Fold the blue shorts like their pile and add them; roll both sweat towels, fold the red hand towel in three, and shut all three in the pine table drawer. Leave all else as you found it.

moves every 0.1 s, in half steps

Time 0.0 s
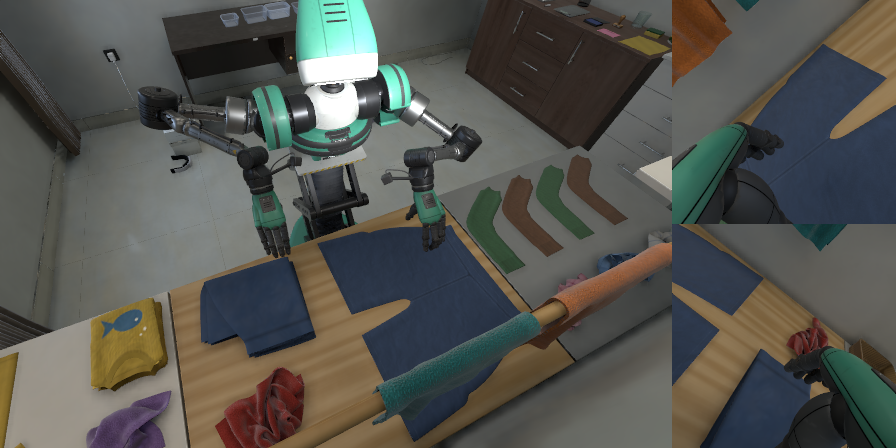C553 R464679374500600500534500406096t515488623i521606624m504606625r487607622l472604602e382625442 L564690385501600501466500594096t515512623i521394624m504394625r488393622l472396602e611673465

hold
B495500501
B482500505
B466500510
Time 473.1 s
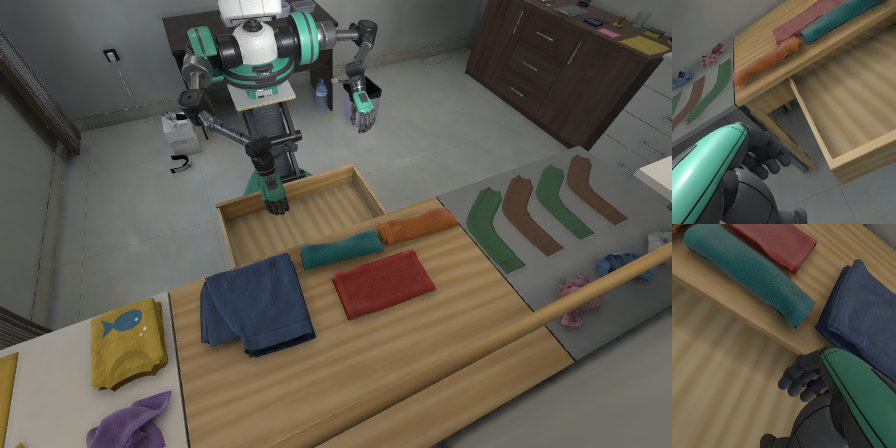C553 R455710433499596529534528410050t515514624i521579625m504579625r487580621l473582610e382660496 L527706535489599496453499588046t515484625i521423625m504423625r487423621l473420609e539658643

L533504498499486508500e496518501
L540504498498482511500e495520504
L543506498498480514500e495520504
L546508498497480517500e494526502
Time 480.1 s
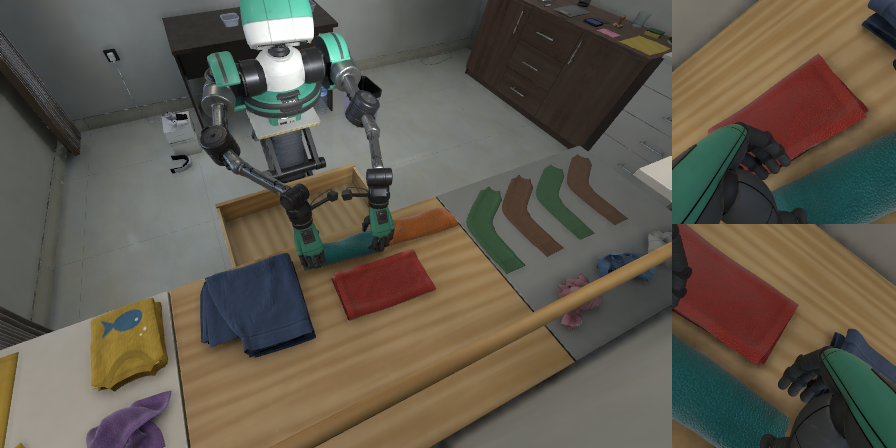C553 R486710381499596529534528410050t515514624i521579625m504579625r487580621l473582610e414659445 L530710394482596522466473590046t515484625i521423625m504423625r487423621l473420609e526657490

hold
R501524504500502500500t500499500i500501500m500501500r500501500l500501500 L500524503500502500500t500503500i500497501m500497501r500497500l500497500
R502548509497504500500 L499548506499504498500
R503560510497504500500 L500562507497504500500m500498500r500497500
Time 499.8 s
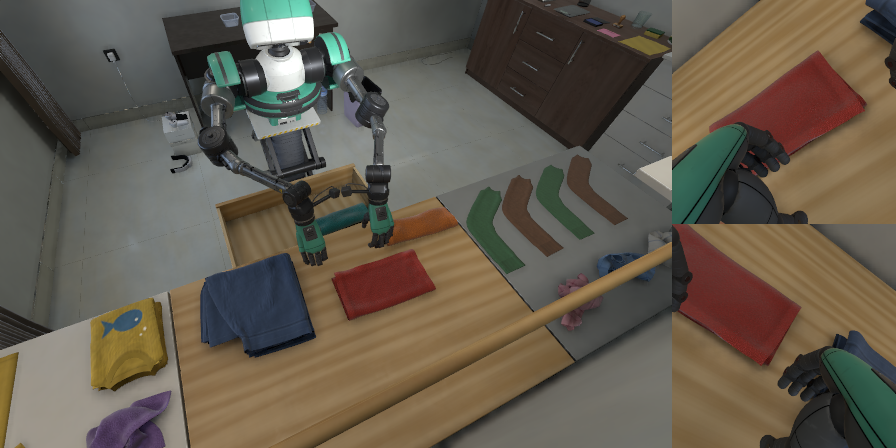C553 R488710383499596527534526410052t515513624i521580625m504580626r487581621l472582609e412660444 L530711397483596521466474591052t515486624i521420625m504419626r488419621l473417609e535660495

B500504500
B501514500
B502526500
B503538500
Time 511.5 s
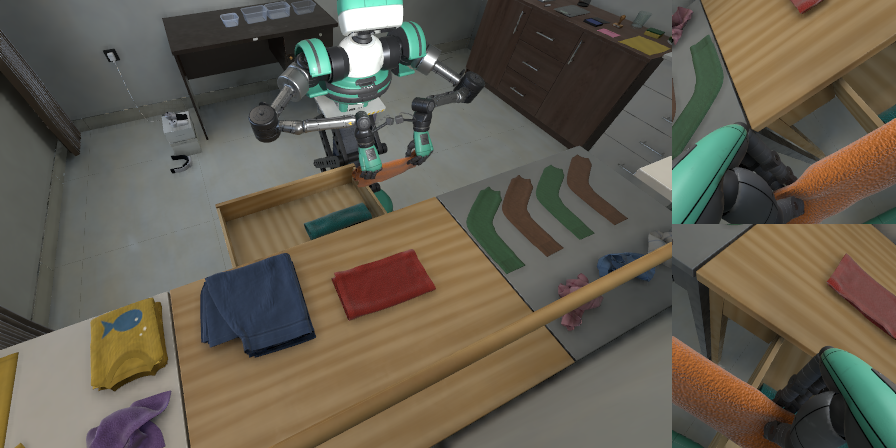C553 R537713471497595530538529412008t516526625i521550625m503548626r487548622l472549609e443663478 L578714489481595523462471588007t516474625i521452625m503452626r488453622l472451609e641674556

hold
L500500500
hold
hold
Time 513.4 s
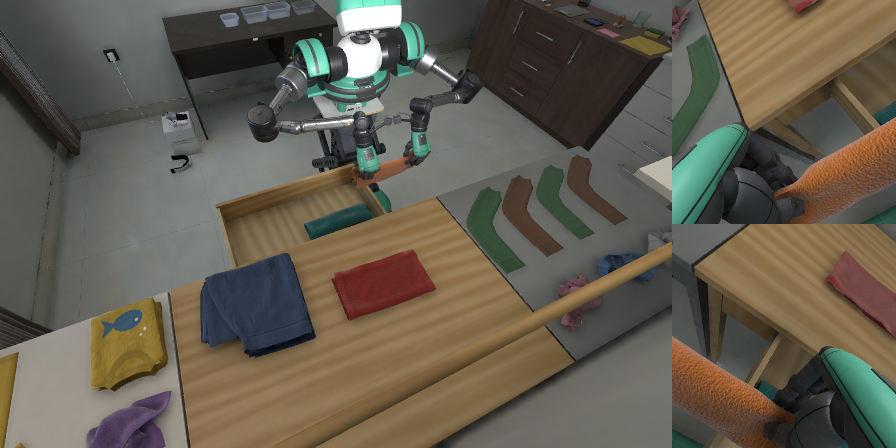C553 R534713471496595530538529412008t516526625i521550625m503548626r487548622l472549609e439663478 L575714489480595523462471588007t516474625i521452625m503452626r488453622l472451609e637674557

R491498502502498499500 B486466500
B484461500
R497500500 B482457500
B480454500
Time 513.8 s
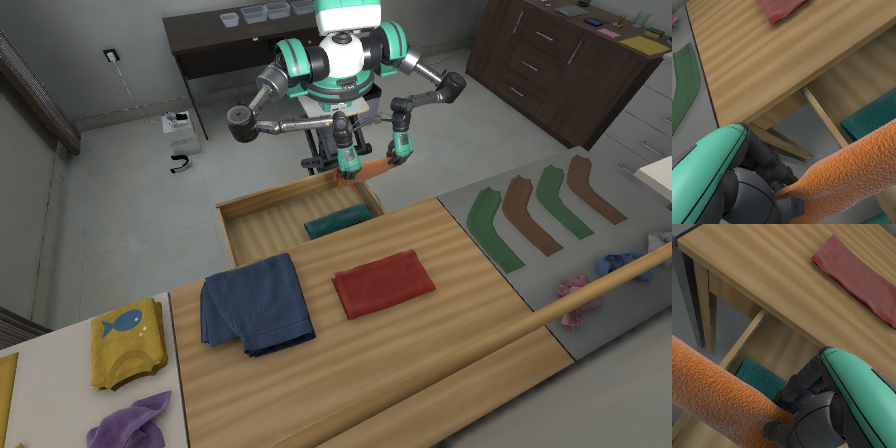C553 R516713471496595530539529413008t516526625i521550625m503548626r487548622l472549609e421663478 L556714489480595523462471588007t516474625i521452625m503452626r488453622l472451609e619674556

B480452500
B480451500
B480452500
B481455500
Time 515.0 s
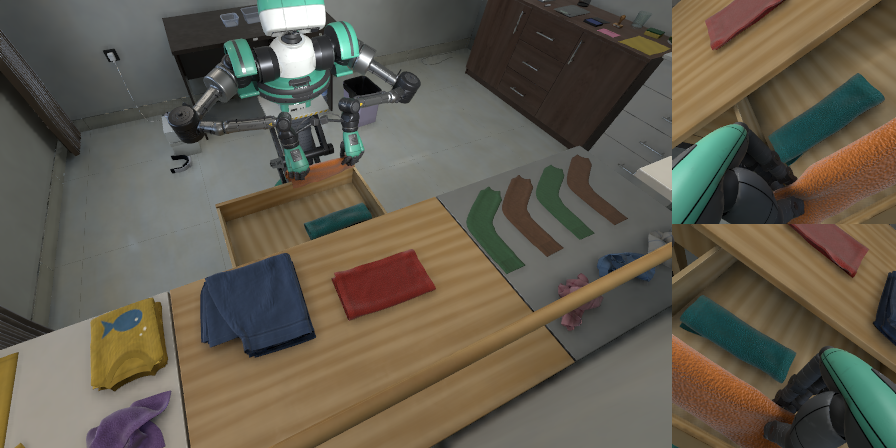C553 R472713470497595530539529413008t516526625i521550625m503548626r487548622l472549609e378663478 L513714488481595523462471588008t516474625i521452625m503452626r488453622l472451609e576674556

hold
hold
hold
hold
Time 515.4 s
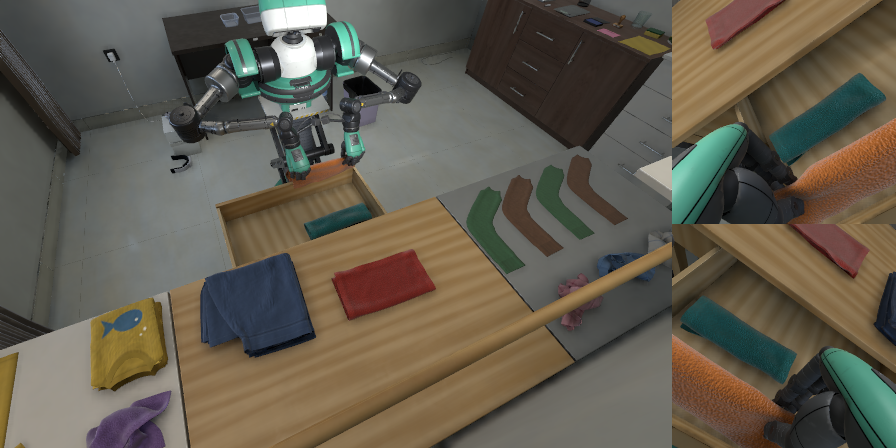C553 R472713470497595530539529413008t516526625i521550625m503548626r487548622l472549609e378663477 L513714488481595523462471588008t516474625i521452625m503452626r488453622l472451609e576674556

hold
hold
R500506500 L500506500
R498516501 L500516500499500498500
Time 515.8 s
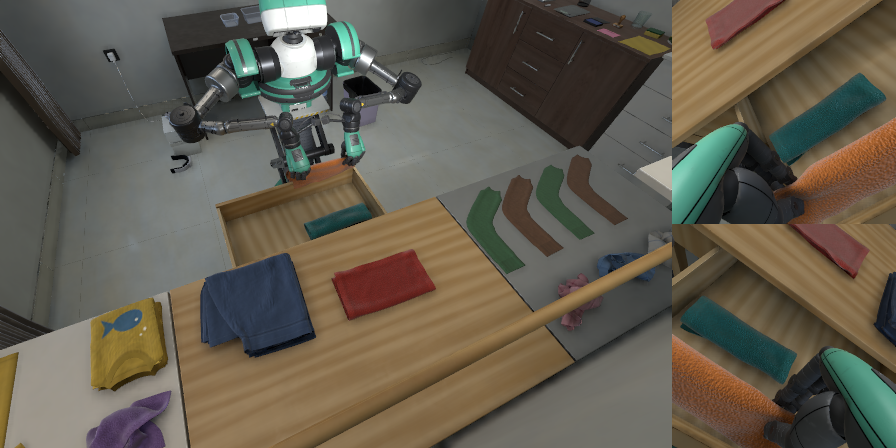C553 R473714470496595530539529413008t516526625i521550625m503548626r487548622l472549609e378663478 L513715488481595523462471588008t516474625i521452625m503452626r488453622l472451609e576674556

R498528501497500500500 L501528502
R500534500 L501534502497500500500
R501536502496500498500 L501538502
R500538503 L501538502496498498500
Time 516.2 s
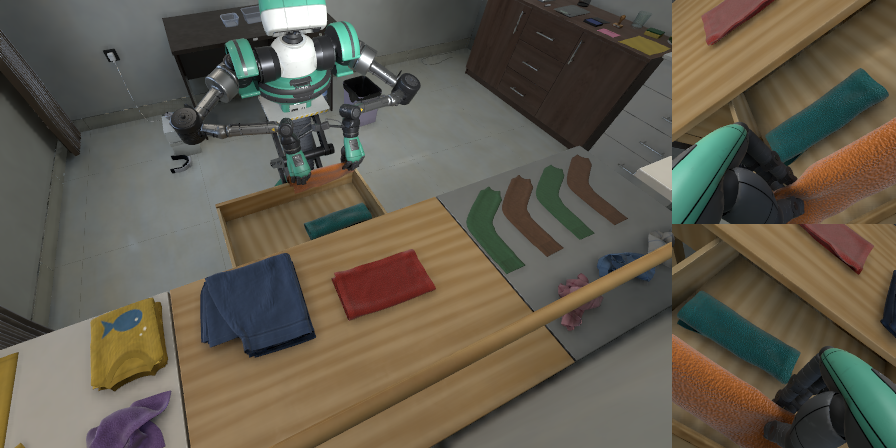C553 R473721470497596528539527412008t516526625i521550625m503548626r487548622l472549609e378666478 L514721488481596522462472588007t516474625i521452625m503452626r488453622l472451609e576677558

R500538503497500500500 L500538503496498498500
R498538501497500500500 L500536503496500498500
R498536501496500498500 L501538502
R500536503 L501538502497500500500
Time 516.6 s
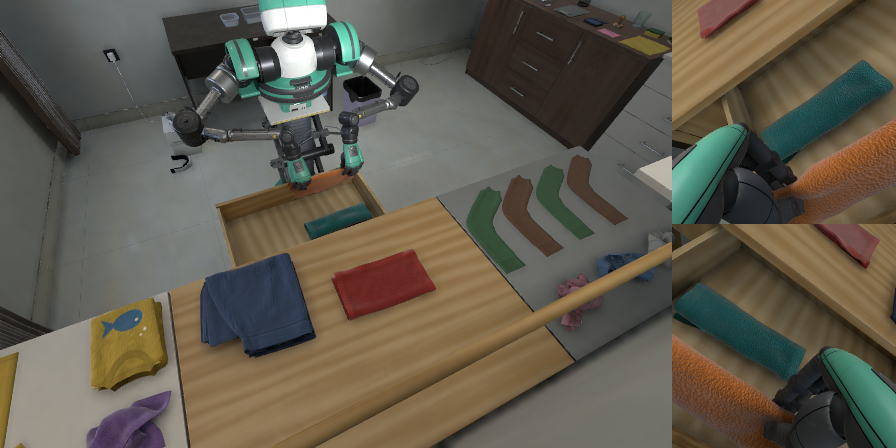C553 R473729470498596526539525412008t516526625i521550625m503549627r487548622l472549609e378669479 L514730488482596520461475589007t516474625i521452625m503452626r487453622l472451609e575680560

R500538500 L500538503
R500540500 L501540502
R498540501 L498540501
R498540504e504508502 L498540501e497508502
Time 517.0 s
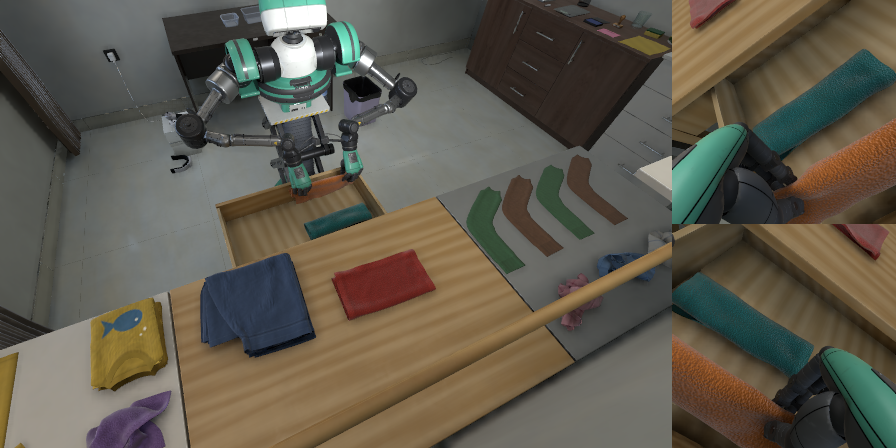C553 R473737471498597526539525411008t516526625i521550626m503549627r487548622l472549609e378673480 L513738489482597519461475589007t516474625i521452625m503452626r487453622l472451609e574683561

R498538501 L500538503
R500536500 L501536502
R500534500 L500534500
R502530496 L502530496
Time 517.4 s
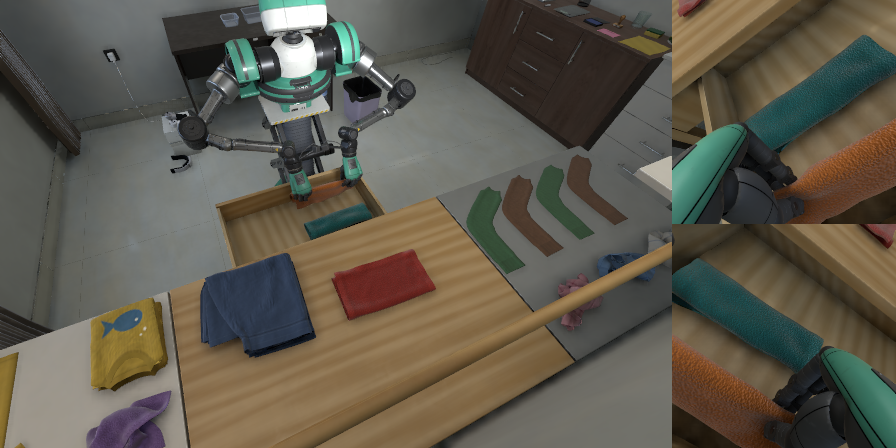C553 R473746471498597526539525411008t516526625i521550626m503549627r487548622l472549609e379675481 L513746489482597519461475589007t516474625i521452625m503452626r487453622l472451609e573685562

R507526485497500500500 L508526484499498498500
R511524474496500498500 L511524474496500498500
R511524472 L511524472496500498500
R511526474496500498500 L514526475496500498500
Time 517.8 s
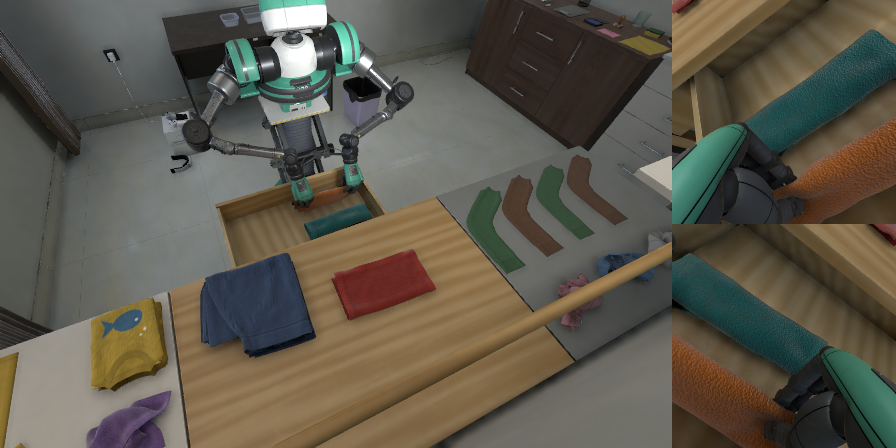C553 R475751466499597524540523411008t516526625i521550626m503549627r487548622l472549609e382677481 L515752484483597517461477589007t516474625i521451625m503452626r487452622l472451609e572687561

R509528478493502498500 L510528480493500498500
R508530484493500498500 L507530482493500498500
R504530489495500496500 L506530488493498498500
R502528493495500496500 L504528492493498498500
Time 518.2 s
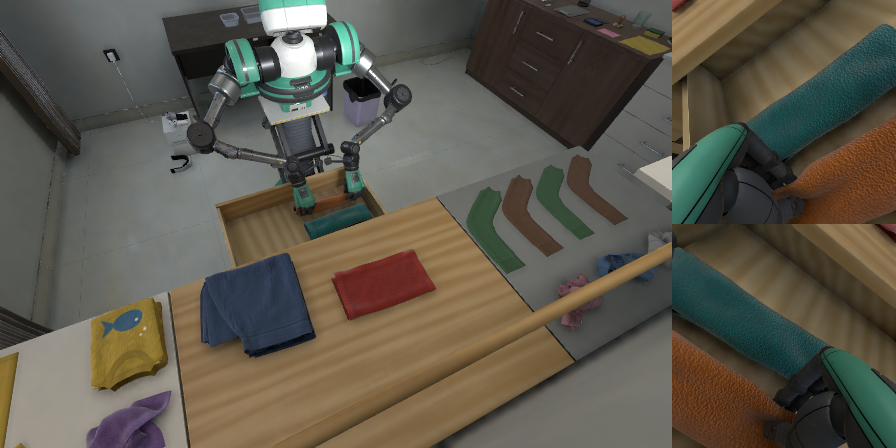C553 R476758462500598520540519410008t516527625i521551626m503549627r487548622l472549609e384680481 L517758480485598513460482590007t516473625i521451625m503451626r487452622l472451609e570689560

R502522496 L502522496e496504498
R500516497497500500500 L502516499
L500510500499500498500
hold
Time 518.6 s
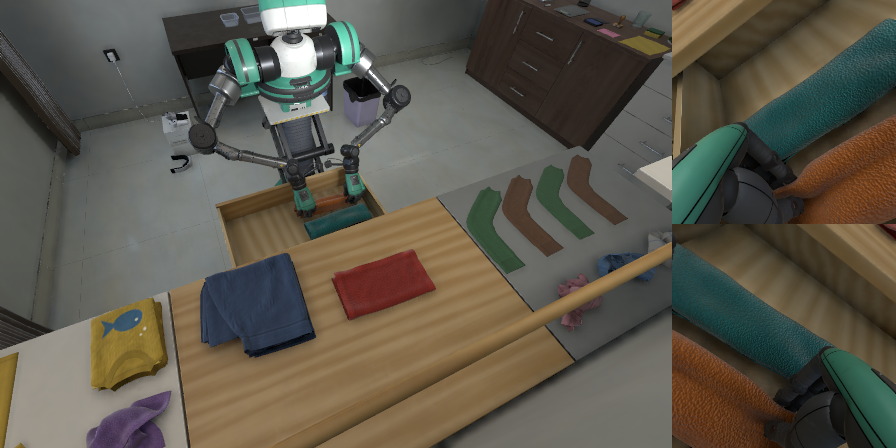C553 R477760461501598518540516410008t516527625i521551626m503549627r487548622l472549609e385682481 L518761479485598511460483590007t516473625i521451625m503451626r487452622l472451609e569690560

L501506502
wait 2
Rm502488493 L501504502
R500504500t502530489i499487494m501496495r500505501l499506501 L501502502t502470489i499512494m502504496r499495500l499494501
R500502500t500510497i500506500m501512499r500513501l498515502 L501500502t500490497i500491501m501488500r499486501l497484502
R498500501t499494500i500521500m501519499r499522500l500527500 L500500500t499506499i500476501m501479499r499477501l500475501
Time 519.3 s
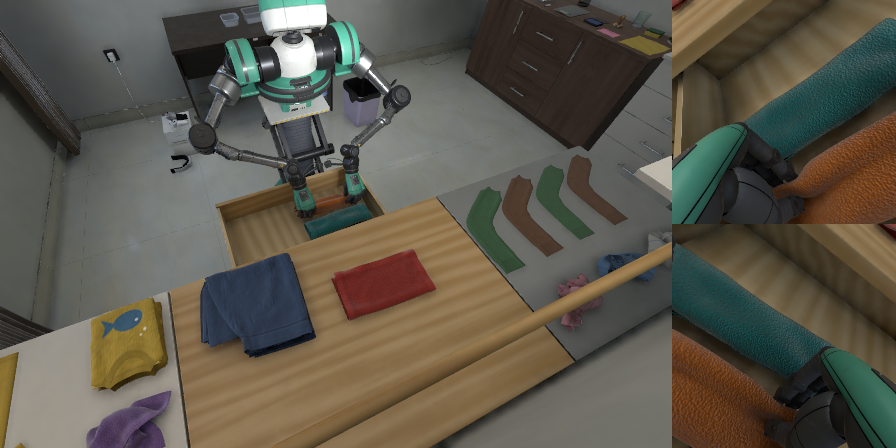C553 R477760461501598518540516410010t516528624i522554626m503554627r487553622l471554610e385682481 L518761480486598511460484590010t517472624i523448626m503447626r487447622l471445610e569690560

R498498501t499489500i499521499m501521499r500526500l501519500 L500498500t498510500i498476499m501475500r500478499
Rt499487500i499519498m501518498r501516499 L500496500t498513500i498480497m501482498r501486499
R500496500499500498500t499488500i500510499m500509499l501506499e499494496 L500496500t498511500i499491498m500492499r501493499l501494499
R500494500t499492500i500503500e499492496 L500496500t499508500i499498500m500499499
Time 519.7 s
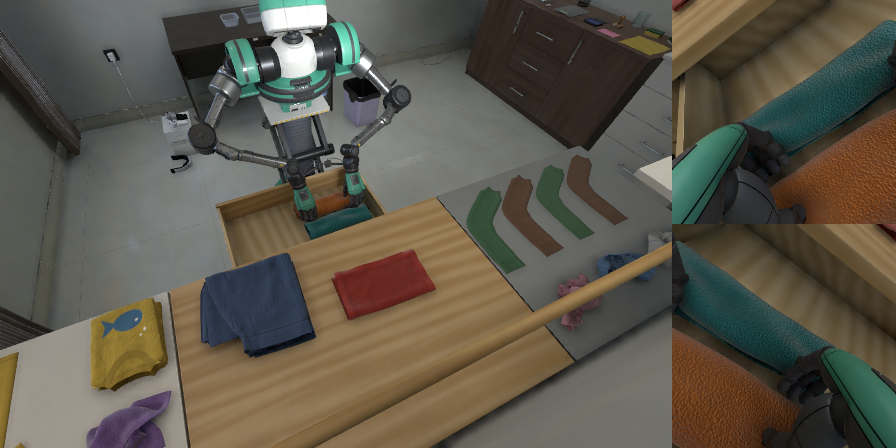C553 R477760461501598518540516410043t515518624i521577625m505576625r488576622l472574610e384681481 L518760479486598511460484590044t515482624i521422624m504423625r487426622l472425610e569690560

R500494500i500499500 L498496501t499505500i500502501
Ri500498500m500499500 L500494500m500501501
R500496500t499499500 L500496500t499501500
R500494500t499500500 L500496500t500500501
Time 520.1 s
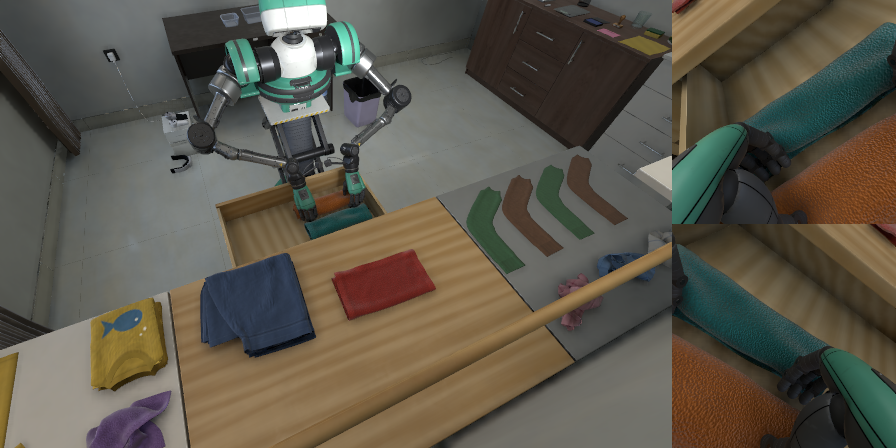C553 R477759461502598518540516410047t515514624i521576625m504576625r488576622l472578609e384680481 L518760479486598511460484590047t515486624i521424625m504424625r487424622l472423610e570689560

R500494500t500501500 L498496501t500499501
R500494500t500502500 L500492500t500498501
R498482501t500504500 L500480500497500500500t500497500
R497464500497500500500 L497464500t500497500
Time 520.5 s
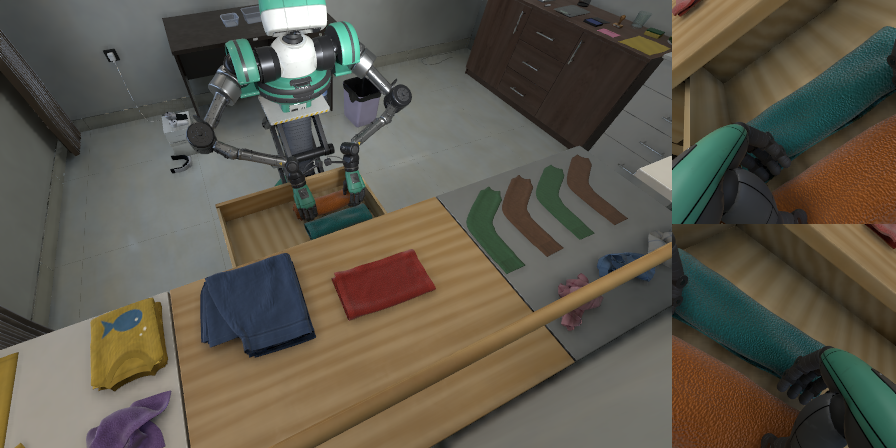C553 R477757461502598518540516410045t515516624i521576625m504576625r488576622l472578609e384680481 L518757479486598511460485590045t515484625i521424625m504424626r487424622l472423610e570689560

R497444500t500503500 L497444500497500500500
R499428498496500498500 L499428498496500498500e515474497
R502418493495500496500 L501418494495500496500e515470494
R505416486493500498500 L503416488495500496500e513470491
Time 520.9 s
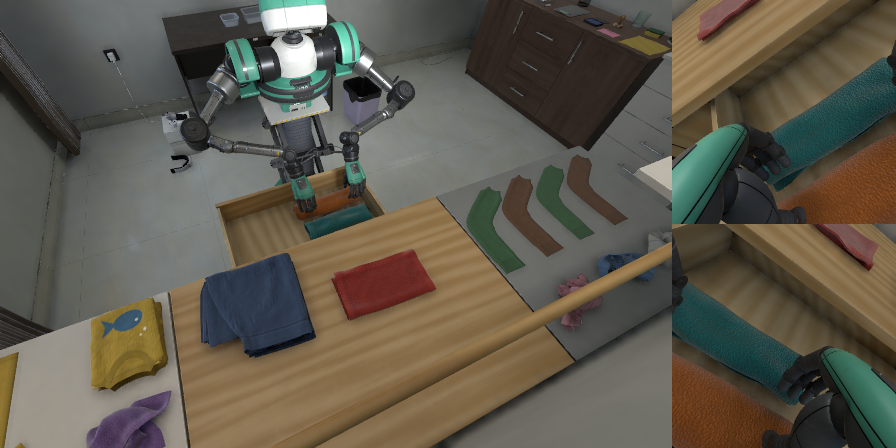C553 R476742461503599515540512409042t515518624i521576625m504576625r488576622l472578609e380675480 L517743479487599507460488591043t515482625i521424625m504424626r487424622l472423610e573684559

R507418482494500499500 L507420482496500498500
R511426477494500499500 L511426477496500498500
R511440472495500496500 L511438472493500498500
R513452471495498496500 L513452471493500498500
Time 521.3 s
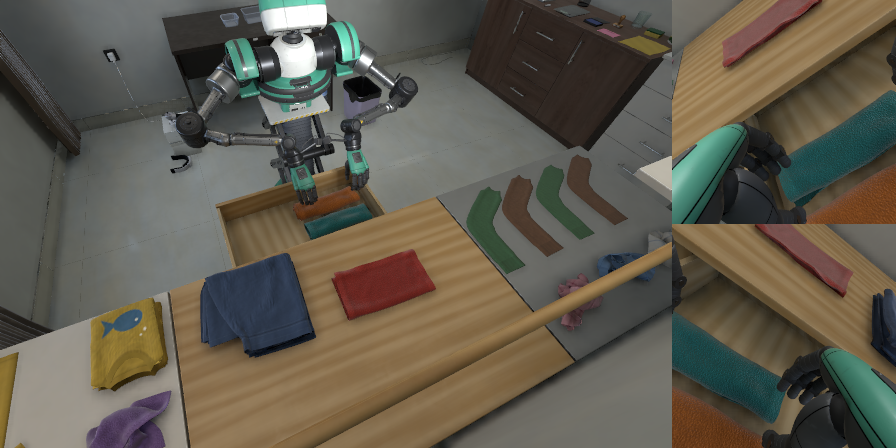C553 R478728457505599511540508409042t515518624i521576625m504576625r488576622l472578609e380670478 L519729475489599504459492591043t515482625i521424625m504424626r487424622l472423610e574679557

R507472480 L509474481
L502490493
hold
hold
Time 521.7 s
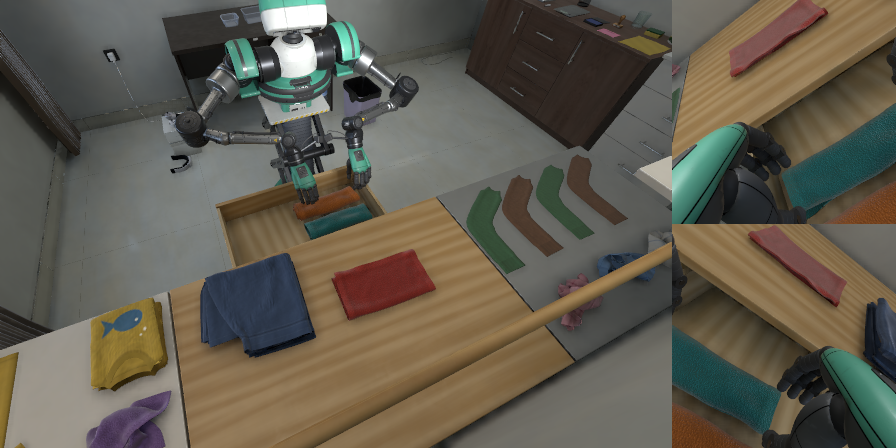C553 R479723453506599509541506409042t515518624i521576625m504576625r488576622l472578609e381669478 L520724471490599502459494591043t515482625i521424625m504424626r487424622l472423610e574678556

R512486476497500500500t500496500i500503500m500504500r500504500l500504500 L512486476497498500500t500502500i500498500m500498500r500497500l500497499
R524472452493498498500e521486485 L526472451495496496500t500504500i500496500m500496500r500496500l500496499
R534468435493496498500i500503500 L534468435495496496500l500496500e493482470
R537472428493496498500 L538472430493498498500i500498500e492482469
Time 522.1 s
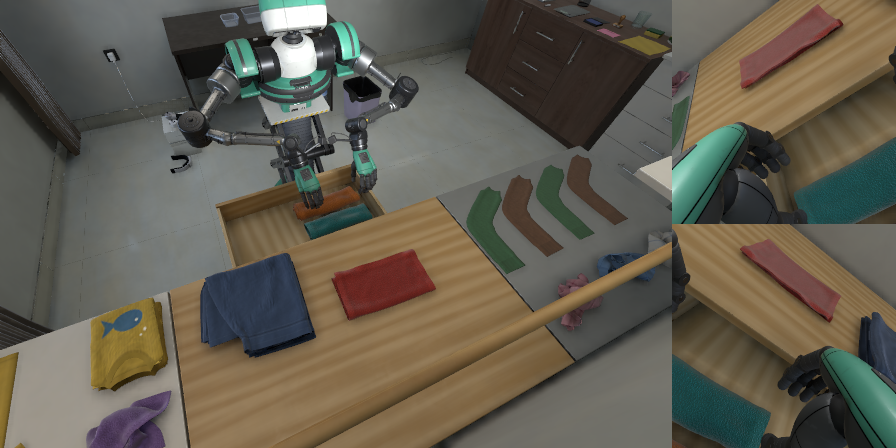C553 R485718443507600506543502410049t515515624i521579625m504579625r488580622l472581609e385667475 L526719461491600499457498590050t515485625i521421625m504421626r487421622l472418609e573676552

R537474426495496496500 L540474426493498498500e487484469
R537482426495498496500 L541480428493496498500e485490469
R539486424492498496500 L539486429493496498500e482490469
R537494428492498496500 L539496432493498498500e482494469
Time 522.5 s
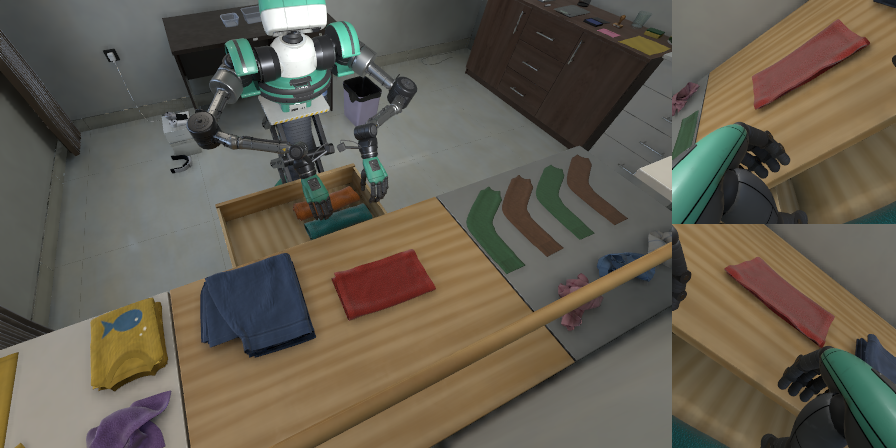C553 R493715427509600502545498411050t515515624i521579625m504579625r488580622l472582609e394666472 L534716445493600494455502590051t515486625i521421625m504420626r487421622l472418610e570674545

R536496431493498498500 L537498433492498496500
R536500431493500498500 L537500436
R537500433493502498500 L537500438495500496500
R536502434493502498500 L537500438493500498500
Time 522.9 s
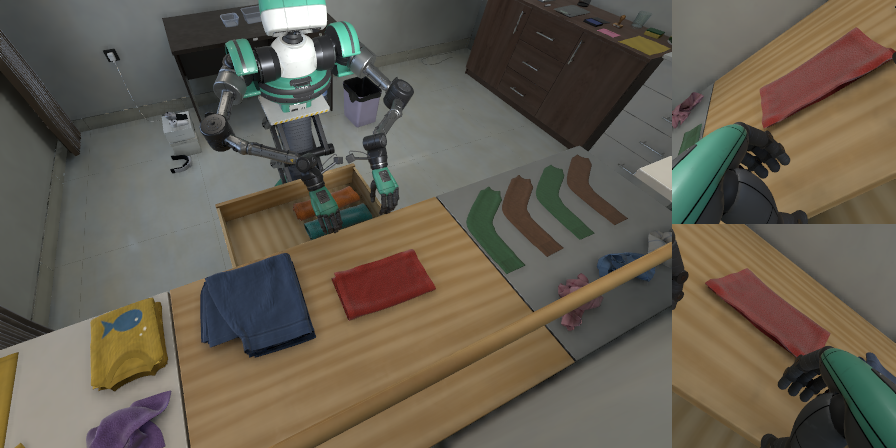C553 R501715412510599498545494411050t515515624i521579625m504579625r488580622l472582609e405666470 L542716431495599491455506589051t515486625i521421625m504420626r487421622l472418610e565672538

R537500433495500496500 L537500438492500496500
R537502433494500495500 L538502440
R535502440 L534502445495500496500
R531502447493500498500 L529502451493500498500
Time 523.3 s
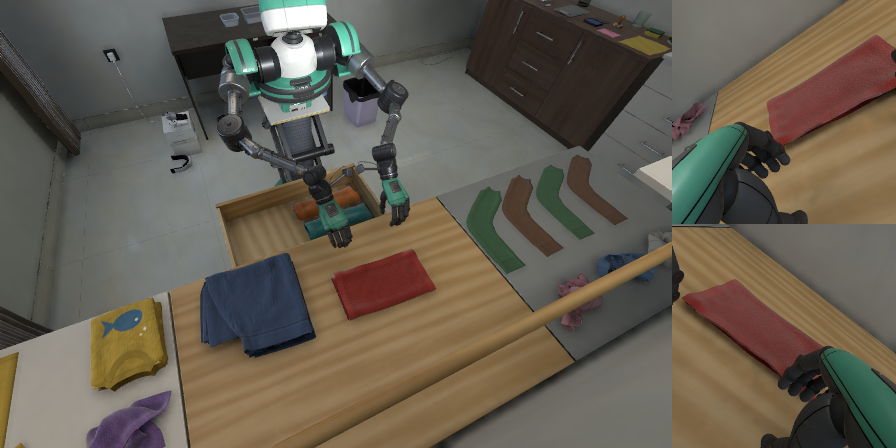C553 R508715398513599496545490411050t515515624i521579625m504579625r488580622l472582609e418666470 L550716419497599487456510589051t515486625i521421625m504420626r487421622l472418610e559671531

R525500459 L521502465
R516500471 L515502477496500498500
R508500487497502500500 L508500487
R502500496
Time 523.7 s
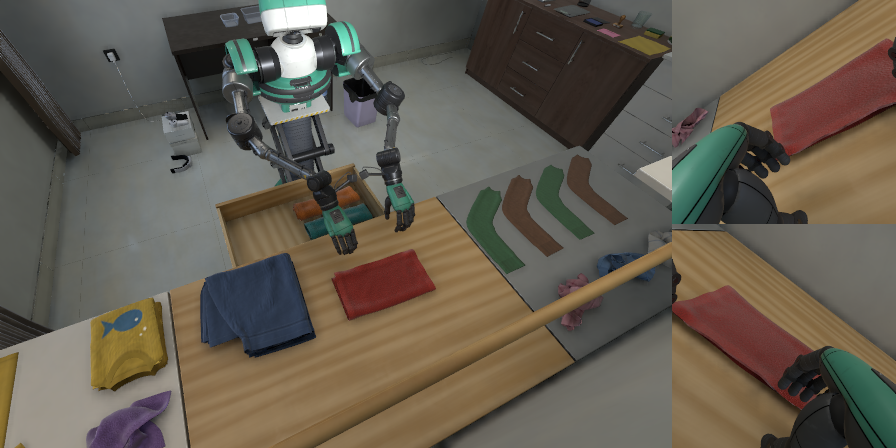C553 R511715393513599493544488411050t515515624i521579625m504579625r488580622l472582609e427666471 L553716414498599485456512589051t515486625i521421625m504420626r487421622l472418610e554670528

hold
hold
hold
B504503498
B511508493
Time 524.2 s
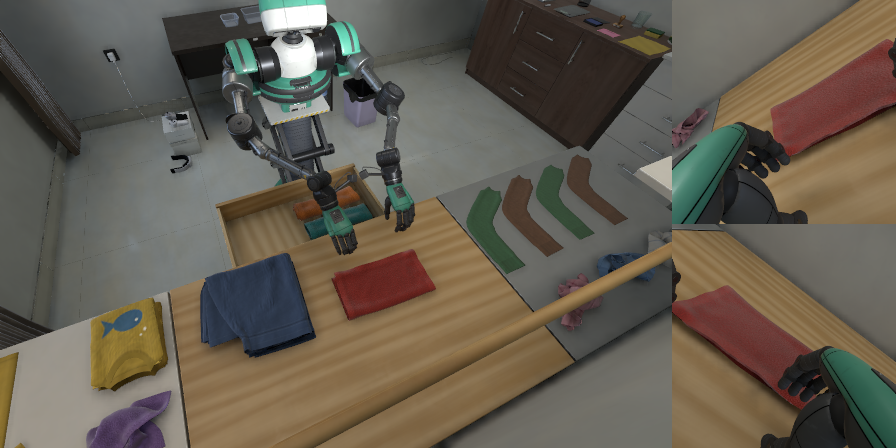C553 R511715393513599493544488411050t515515624i521579625m504579625r488580622l472582609e427666471 L553716414498599485456512589051t515486625i521421625m504420626r487421622l472418610e555670527

B519514489
B525519486
B529522483
B531523481
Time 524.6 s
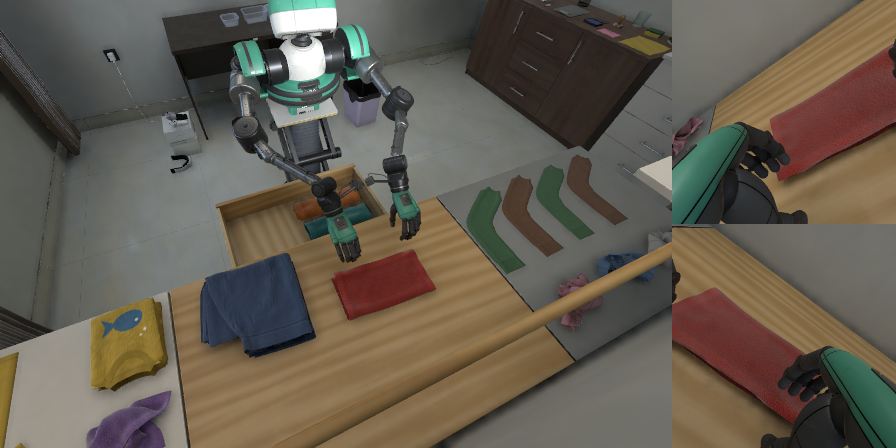C553 R515715385513599492540488409050t515515624i521579625m504579625r488580622l472582609e434666466 L557716404497599485459512591051t515486625i521421625m504420626r487421622l472418610e563670517

B531522482
B528521484
B523517486
B517513490
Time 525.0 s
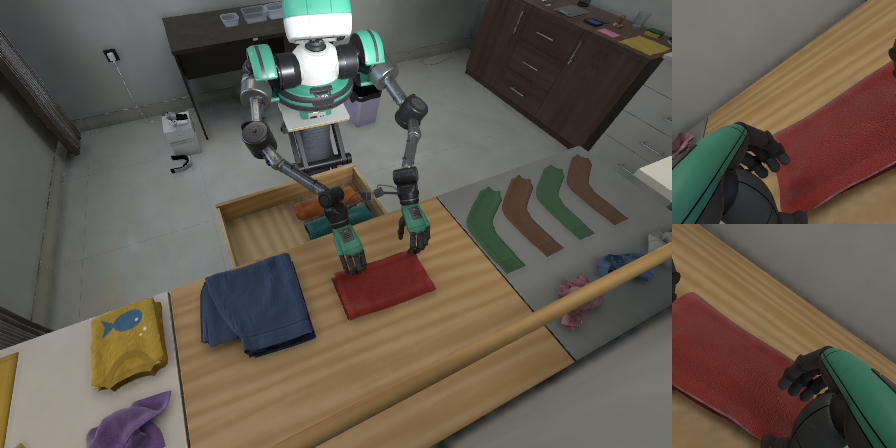C553 R518716374512599492536488407050t515515624i521579625m504579625r488580622l472582609e441666460 L562717391496599486464512592051t515486625i521421625m504420626r487421622l472418610e573670505

B509507494
hold
hold
hold
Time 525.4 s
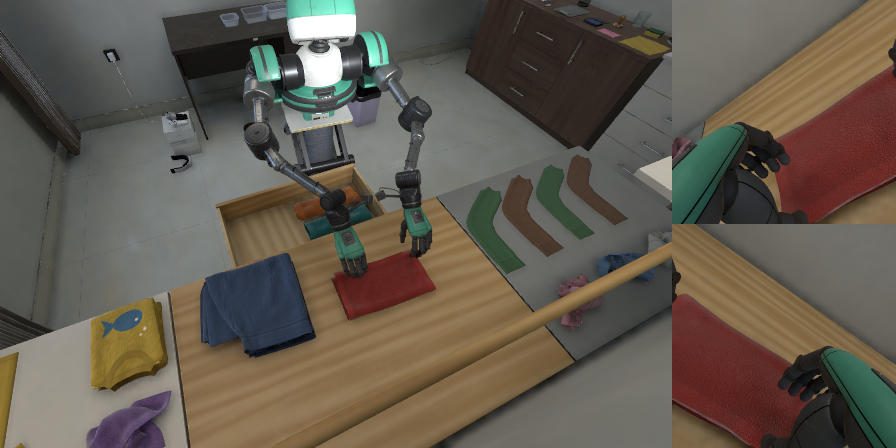C553 R518715373512599492535488407050t515515624i521579625m504579625r488580622l472582609e442666459 L562716389496599485465512593051t515486625i521421625m504420626r487421622l472418610e575670502

hold
hold
hold
hold
